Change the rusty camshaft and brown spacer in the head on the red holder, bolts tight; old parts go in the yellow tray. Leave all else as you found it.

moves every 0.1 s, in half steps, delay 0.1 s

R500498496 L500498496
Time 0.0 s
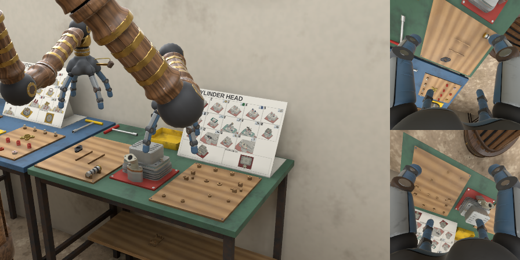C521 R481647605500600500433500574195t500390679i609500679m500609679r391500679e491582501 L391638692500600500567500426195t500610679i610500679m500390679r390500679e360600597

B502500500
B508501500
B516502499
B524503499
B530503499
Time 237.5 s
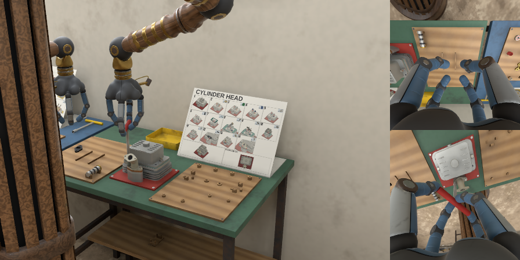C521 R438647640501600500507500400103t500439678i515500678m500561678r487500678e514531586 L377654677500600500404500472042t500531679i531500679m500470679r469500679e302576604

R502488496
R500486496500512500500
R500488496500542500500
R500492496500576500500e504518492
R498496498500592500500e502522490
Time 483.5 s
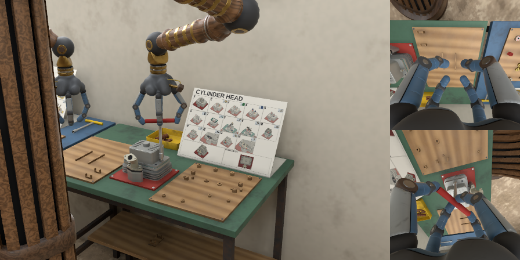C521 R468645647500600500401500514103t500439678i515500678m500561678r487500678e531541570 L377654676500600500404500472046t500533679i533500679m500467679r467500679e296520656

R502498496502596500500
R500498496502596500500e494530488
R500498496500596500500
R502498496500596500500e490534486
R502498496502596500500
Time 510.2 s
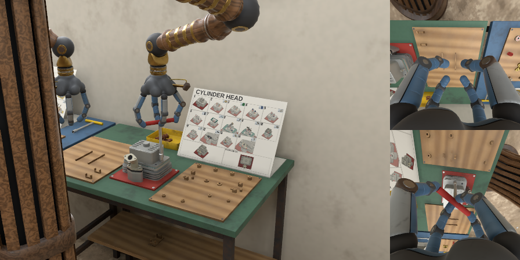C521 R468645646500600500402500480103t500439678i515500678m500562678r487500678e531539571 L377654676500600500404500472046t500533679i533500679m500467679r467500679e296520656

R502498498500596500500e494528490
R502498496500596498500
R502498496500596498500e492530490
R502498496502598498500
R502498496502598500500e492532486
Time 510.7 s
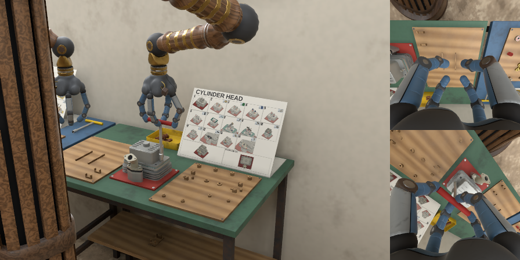C521 R468645646500600500426500567103t500439678i514500678m500562678r487500678e530548566 L377654677500600500404500472046t500533679i533500679m500467679r467500679e296520656

R502498496500596500500
R500498496500596500500e486534488
R500498494500598498500
R500498496500598498500e484536486
R500498496502596500500
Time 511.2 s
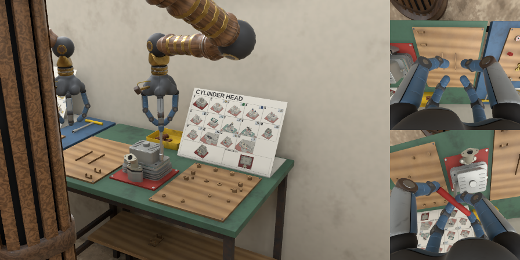C521 R469645646500600500511500599103t500439678i514500678m500562678r487500678e527558561 L377654677500600500404500472046t500533679i533500679m500467679r467500679e296520656

R500498494502592500500e484534484
R500496496502552500500
R500494496500506498500
R500490498500490498500
R500486498502490500500
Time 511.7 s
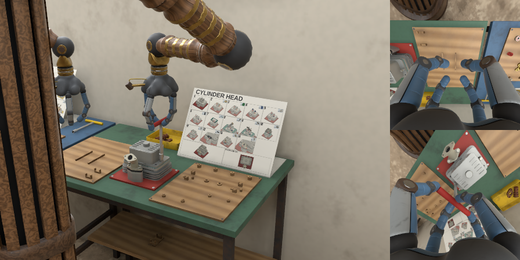C521 R469645646501600500547500588103t500439678i514500678m500562678r487500678e526562559 L377654676500600500404500472046t500533679i533500679m500467679r467500679e296520656

R500488498502464500500
R500492498500428500500e510466520
R498494498498412500500e510458526
R500496498500410500500
R500498498500408500500e506464522
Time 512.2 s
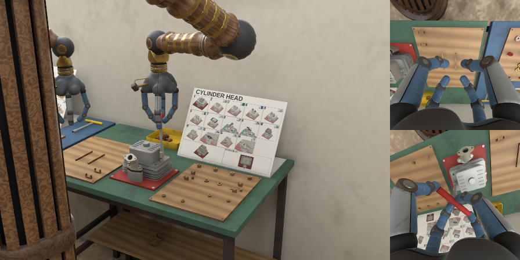C521 R469643646501600500486500599103t500439678i515500678m500562678r487500678e529554563 L377654676500600500404500472046t500533679i533500679m500467679r467500679e296520656

R498498498500408500500
R498496498500410500500e502464524
R498496496498410500500
R498496498498408500500
R498498498500410500500e500468520
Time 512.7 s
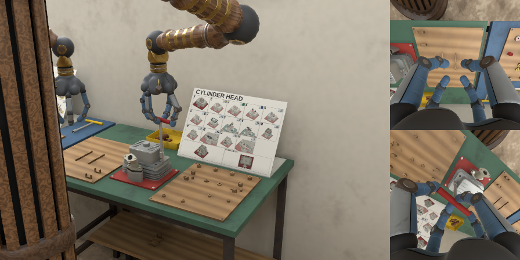C521 R468643646501600500414501551103t500439678i515500678m500562678r487500678e531545568 L377654676500600500404500472046t500533679i533500679m500467679r467500679e296520656

R498496496500410500500
R498496496500414500500
R500500496500444500500e496484512
R500502496
R500506496
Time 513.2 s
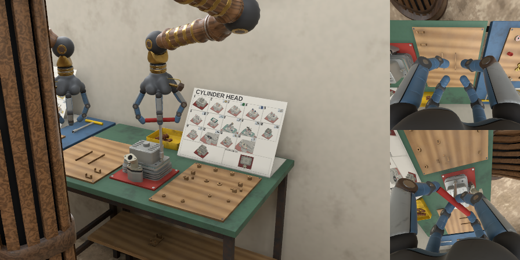C521 R468644646501600500400501493103t500439678i515500678m500562678r487500678e531539571 L377654677500600500404500472046t500533679i533500679m500467679r467500679e296520656

R500508496
R500506496
hold
R500498498500500500500
hold
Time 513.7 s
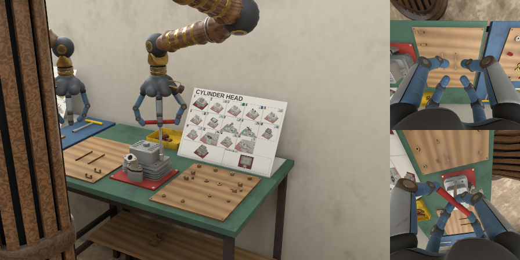C521 R468646646500600500400500494103t500439678i515500678m500562678r487500678e531540570 L377654676500600500404500472046t500533679i533500679m500467679r467500679e296520656

hold
R502496496500540500500
R502498496500582500500e494524492
R502498496502596498500
R502498496502596498500e492530488
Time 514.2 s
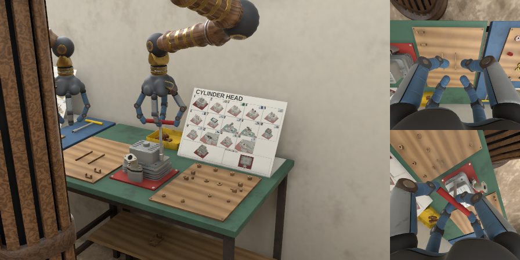C521 R468645646500600500409500542103t500439678i514500678m500562678r487500678e531545568 L377654676500600500404500472046t500533679i533500679m500467679r467500679e296520656

R502498496500596500500
R502498496500596500500e490532488
R500498496500596500500
R500498496500598500500e486534486
R500498496500600498500
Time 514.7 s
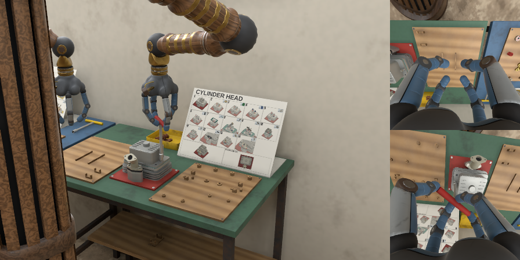C521 R469645646500600500480500598103t500439678i515500678m500562678r487500678e529554563 L377654677500600500404500472046t500533679i533500679m500467679r467500679e296520656

R500498496502600498500e484538484
R500498494502600500500
R500498494502600500500e480540482
R500498496502600500500
R500498496502598500500e476536486
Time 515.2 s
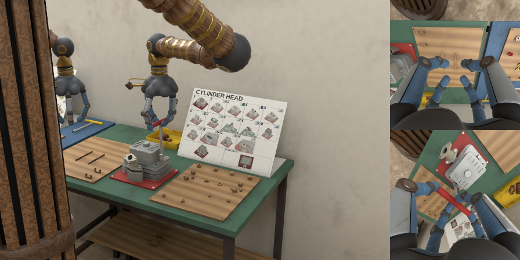C521 R469646646500600500570500572103t500439678i515500678m501562678r487500678e524566557 L377654676500600500404500472046t500533679i533500679m500467679r467500679e296520656

R500498496500570498500
R500498496500530498500
Rt499529492m497458486
hold
hold
R502498498502492500500
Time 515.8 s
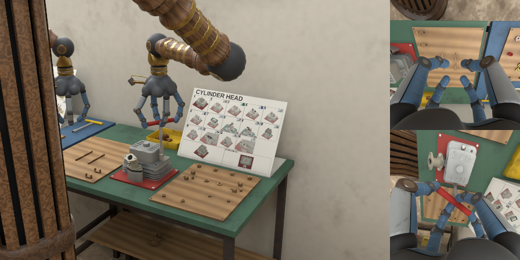C521 R469646646500600500588500547103t500439678i515499678m502561678r488500678e521569556 L377654677500600500404500472046t500533679i533500679m500467679r467500679e296520656

R500496498502482498500
R500492498500484498500
R500486498
R502476496502498500500
R500466496e508484508
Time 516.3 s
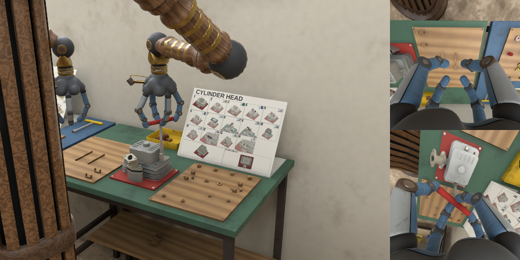C521 R469644646500600500583500556103t500439678i515500678m500562678r487500678e523568556 L377654677500600500404500472046t500533679i533500679m500467679r467500679e296520656

R500462496500468498500e516468518
R500460498500424498500e522452528
R500456500500402500500e526442530
R500452500498398500500e524438530
R494456502498400500500e516440532
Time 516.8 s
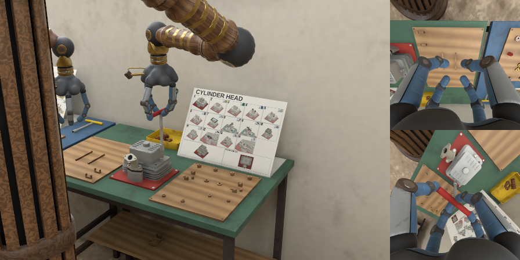C521 R469633646501600501539499592103t500439678i515500678m500562678r487500678e530555561 L377654677500600500404500472046t500533679i533500679m500467679r467500679e296520656

R482466506498400500500e503446538
R470476512498400500500e491452542
R462484517498400500500e481456546
R460486519500400500500e477460544
R458492519500402500500e473464542
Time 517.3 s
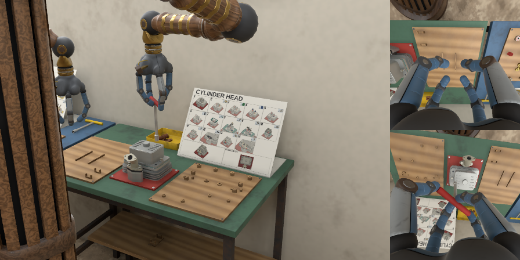C521 R462626650501600500445500584103t500439678i515500678m500562678r487500678e528542572 L377654676500600500404500472046t500533679i533500679m500467679r467500679e296520656

R456496519500404500500e467468543
R458496519500404500500e465472541
R458496519500404500500e463474539
R458498519500404500500e461478537
R456496519500404500500e459478535
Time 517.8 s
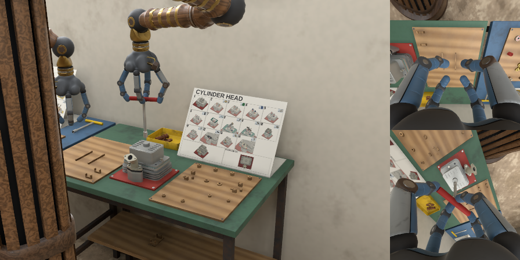C521 R450626656501600500400501505103t500439678i515500678m500562678r487500678e519534583 L377654676500600500404500472046t500533679i533500679m500467679r467500679e296520656

R458498515500406500500e458482533
R466504513500408500500e462488527
R472510508500408500500e466478527
R478514506500408502500e470478522
R482516506500408502500e472490516
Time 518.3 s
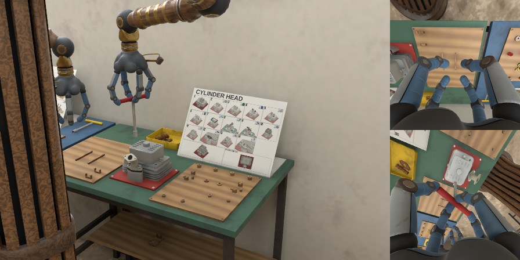C521 R441628661501600500434500425103t500439678i515500678m500562678r487500678e510528590 L377654677500600500404500472046t500533679i533500679m500467679r467500679e296520656

R486522502502408500500e476500512
R492526498502408500500e482502508
R500528494500408500500e486506504
R502526496500408500500e488508502
R502526496500408500500e484494508
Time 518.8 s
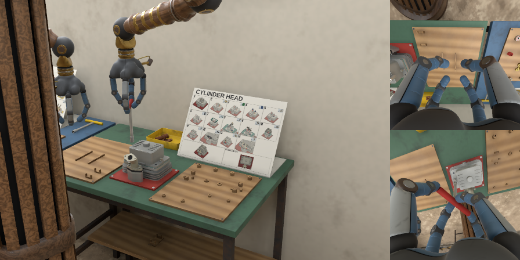C521 R438636662501600500518500402103t500439678i515500678m500562678r487500678e506529592 L377654677500600500404500472046t500533679i533500679m500467679r467500679e296520656

R500524496500430500500e486492506
R502522496502468500500e488506504
R502518494e492512500
R500508496e492508500
hold
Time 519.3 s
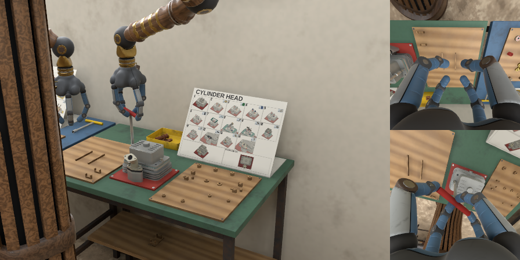C521 R439642662501600500556500417103t500439678i515500678m500562678r487500678e505529593 L377654677500600500404500472046t500533679i533500679m500467679r467500679e296520656

hold
hold
R500498496
R500500496
R500504496
R500508496
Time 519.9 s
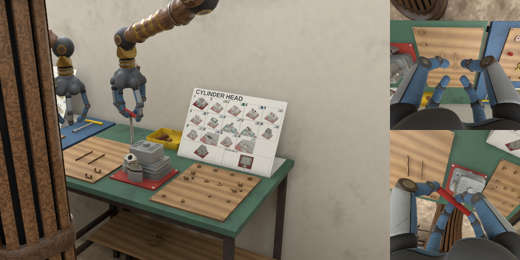C521 R439643662501600500555500417103t500439678i515500678m500562678r487500678e504529592 L377654677500600500404500472046t500533679i533500679m500467679r467500679e296520656

hold
hold
hold
R500498496
R500490496500506502500
R500490498500532502500
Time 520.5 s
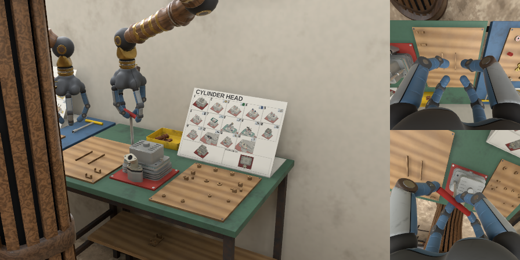C521 R439643662501600500555500416103t500439678i515500678m500562678r487500678e505530592 L377654677500600500404500472046t500533679i533500679m500467679r467500679e296520656

R500494498498560500500e490508502
R500498496498574500500
R500498496500576500500e494508500
R500498496502574500500
R500496498502568500500
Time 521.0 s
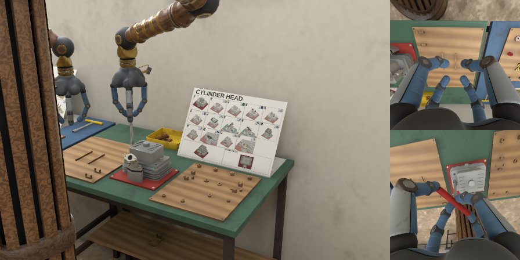C521 R439643662500600500498500400103t500439678i515500678m500562678r487500678e505532591 L377654676500600500404500472046t500533679i533500679m500467679r467500679e296520656

R500496498500542500500
hold
R498498496
hold
R500498496500500500500
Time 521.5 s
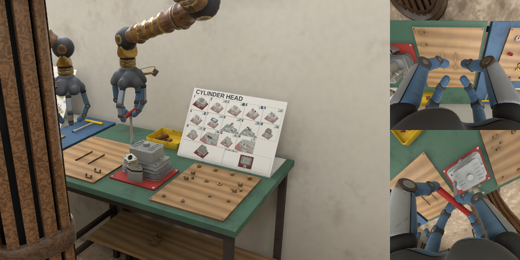C521 R439643662500600500472500404103t500439678i515500678m500562678r487500678e505533591 L377654677500600500404500472046t500533679i533500679m500467679r467500679e296520656

R498498496
R498500496
R498504496e488500506
R500508496e488500506
hold
hold
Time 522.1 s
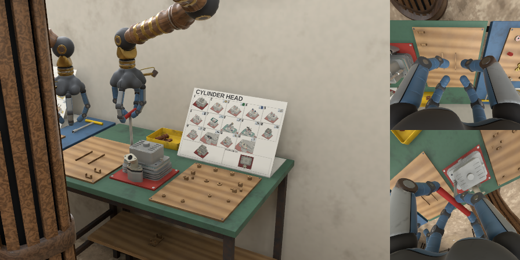C521 R438643662500600500472500404103t500439678i515500678m500562678r487500678e504533591 L377654676500600500404500472046t500533679i533500679m500467679r467500679e296520656

R502498496
R500492496500494500500
R500492496500462500500
R500494496502428498500
R500496494502412500500e492488508
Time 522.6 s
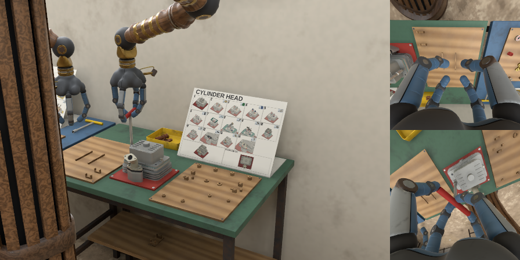C521 R438643662500600500492500400103t500439678i515500678m500562678r487500678e505532592 L377654677500600500404500472046t500533679i533500679m500467679r467500679e296520656

R500496494500416500500
R500496496500450500500
R500498496500484500500
hold
hold
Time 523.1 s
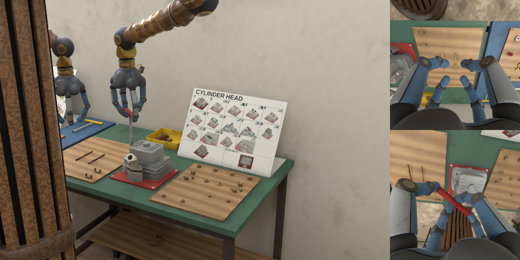C521 R438643662500600500540500408103t500439678i515500678m500562678r487500678e505530592 L377654676500600500404500472046t500533679i533500679m500467679r467500679e296520656

R500498498
R500500498
R500504496
R500508496
hold
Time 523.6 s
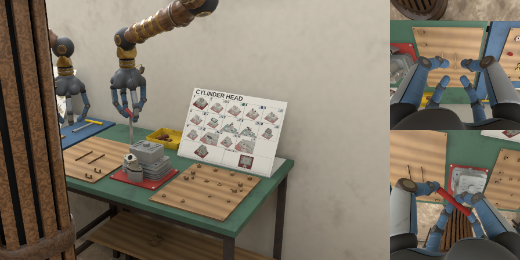C521 R438644662500600500540500408103t500439678i515500678m500562678r487500678e504531592 L377654676500600500404500472046t500533679i533500679m500467679r467500679e296520656

hold
R500502496500542500500e498548484
R498502496500584500500e497598462
R500502496500598500500e489608454
R502504496500598500500
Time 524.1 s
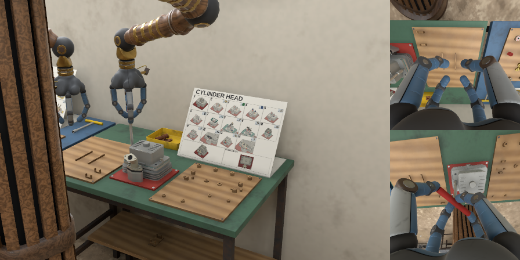C521 R438644662500600500500500400103t500439678i515500678m500562678r487500678e504547585 L377654677500600500404500472046t500533679i533500679m500467679r467500679e296520656

R502504496500598498500
R500504496500598498500
R498504496500596500500
R500504496500596500500
R502504496498598500500e484522494
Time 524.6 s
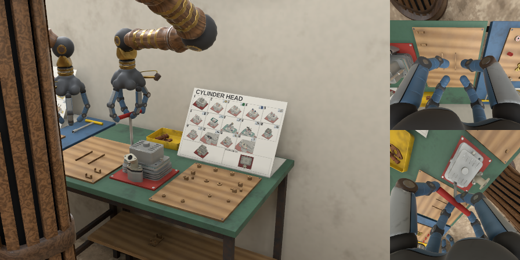C521 R438644662500600501420500440103t500439678i515500678m500562678r487500678e502556581 L377654676500600500404500472046t500533679i533500679m500467679r467500679e296520656

R500504496498598500500
R500504496500600500500
R500502496500602500500
R500504496500600500500e480524490
R500504496500600500500
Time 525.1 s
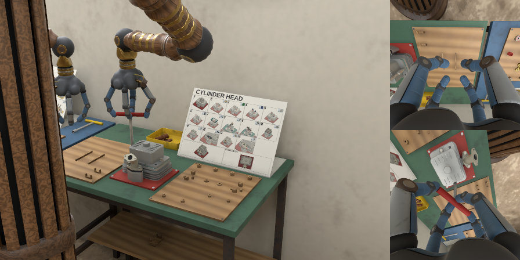C521 R438644663500600500405500531103t500439678i515500678m500562678r487500678e499563577 L377654676500600500404500472046t500533679i533500679m500467679r467500679e296520656

R500504496500602500500
R500504496500602500500e478526488
R500504494500600500500
R500504494500592500500
R500504496502586500500e486512494
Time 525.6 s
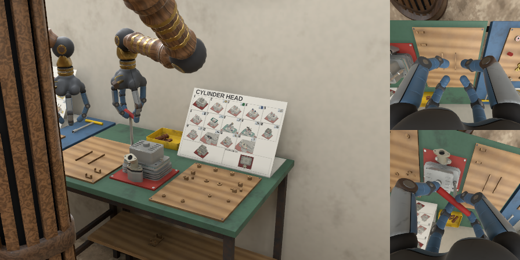C521 R439644663500600499470501595103t500439678i515500678m500562678r487500678e494571573 L377654676500600500404500472046t500533679i533500679m500467679r467500679e296520656

R500504494502586500500
R502504494500592500500e480516492
R500504494500598500500
R500504496500600500500
R500504494500600500500e474520490
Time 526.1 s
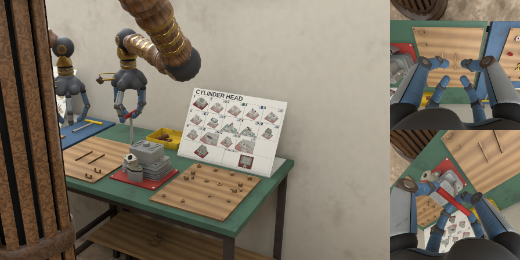C521 R439644662500600500555500584103t500439678i515500678m500562678r487500678e489576570 L377654676500600500404500472046t500533679i533500679m500467679r467500679e296520656

R498504494500600498500
R498504494500600498500
R498504494500602500500
R498504494500602500500e474514492
R498504494500600498500
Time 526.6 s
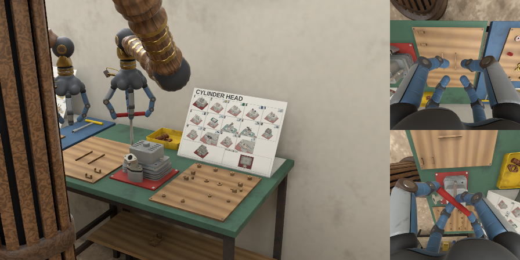C521 R439644662500600500600500503103t500439678i515500678m500562678r487500678e482581567 L377654676500600500404500472046t500533679i533500679m500467679r467500679e296520656

R498504494502596498500
R500502496502560500500
R500500496500512500500
R500496496500492500500
R500490496500492500500
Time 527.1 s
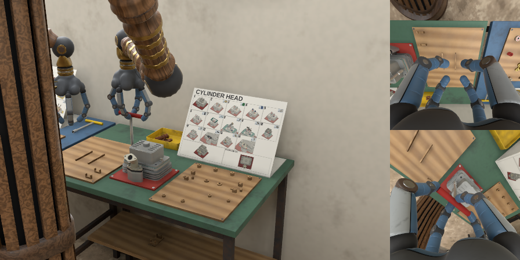C521 R439644662500600500588500452103t500439678i515500678m500562678r487500678e478583565 L377654676500600500404500472046t500533679i533500679m500467679r467500679e296520657

R500488498500464500500
R500490498502424500500e524478518
R502494498500404500500
R502496498500400500500
R500496498500400500500
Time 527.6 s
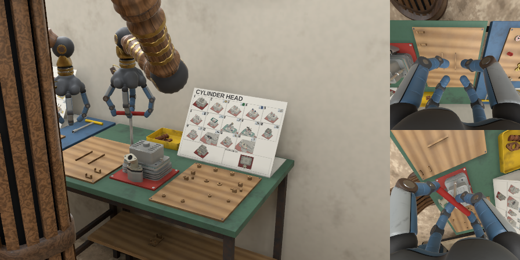C521 R439642662500600500600500510103t500439678i515500678m500562678r487500678e484580568 L377654676500600500404500472046t500533679i533500679m500467679r467500679e296520656

R500496498500400500500e526474520
R500496498500402502500
R502496498498402502500
R500496498498400500500e520470522
R500496498500400500500
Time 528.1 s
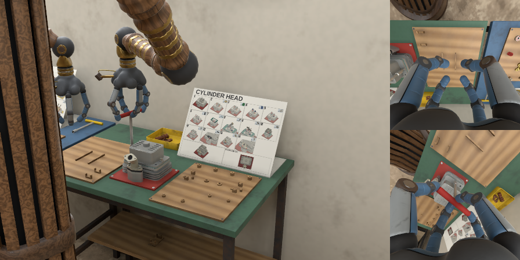C521 R439642662500600500549500587103t500439678i515500678m500562678r487500678e491573572 L377654676500600500404500472046t500533679i533500679m500467679r467500679e296520656

R500498498500404502500
R500498496500410502500e516470520
R500496496500416500500e508476516
R500496498500412500500
R496498498500406500500
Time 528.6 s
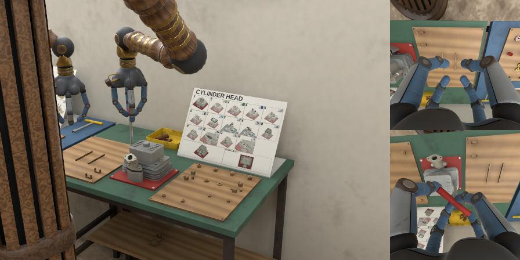C521 R439642662500600500463500593103t500439678i515500678m500562678r487500678e496568575 L377654676500600500404500472046t500533679i533500679m500467679r467500679e296520656

R500496498500402500500
R500496496500400500500
R500496496500400500500e512466522
R498498494500402500500
R500496496500402502500
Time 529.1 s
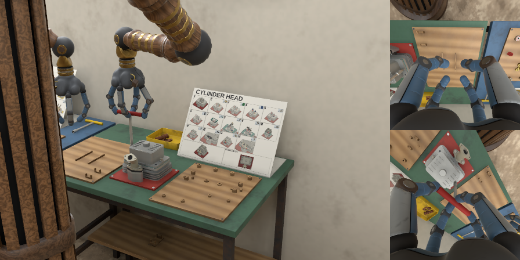C521 R438643663501600500403500523103t500439678i515500678m500562678r487500678e500560579 L377654676500600500404500472046t500533679i533500679m500467679r467500679e296520656

R500496496500400502500e506468522
R500496496500400500500
R500496496500402500500
R498496496500402500500
R500496496500404500500e500472518
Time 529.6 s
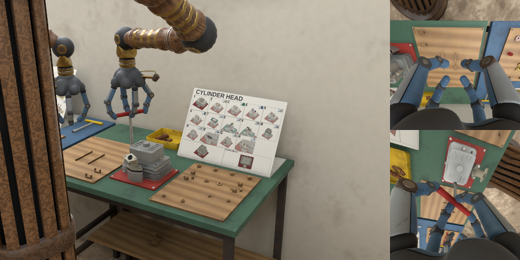C521 R438643662500600500425500433103t500439678i515500678m500562678r487500678e503553582 L377654677500600500404500472046t500533679i533500679m500467679r467500679e296520656

R500496494500406500500
R500498496500406500500
R500498496500410500500e498474514
R500498496500442502500
R502500498500480502500
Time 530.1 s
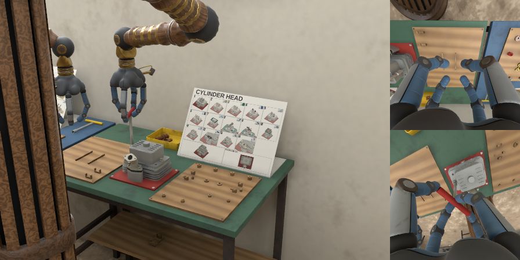C521 R438643662500600500503500400103t500439678i515500678m500562678r487500678e505547585 L377654677500600500404500472046t500533679i533500679m500467679r467500679e296520656

R502506496500498500500
R500508496
R500506496
hold
hold
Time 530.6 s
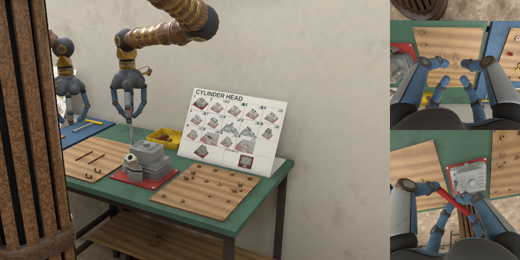C521 R438644662500600500507500400103t500439678i515500678m500562678r487500678e504547585 L377654676500600500404500472046t500533679i533500679m500467679r467500679e296520656

R500500496
R500498496500522500500
R498498496500562500500
R500498496500588500500e488520494
R500498496500596500500
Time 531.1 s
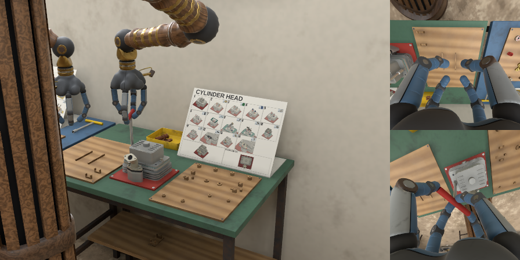C521 R438645662500600500476500403103t500439678i515500678m500562678r487500678e504551583 L377654677500600500404500472046t500533679i533500679m500467679r467500679e296520656

R498498496500596500500
R498498498500596500500e484520496
R498498498498596500500
R500498496498596500500
R500498496500596500500
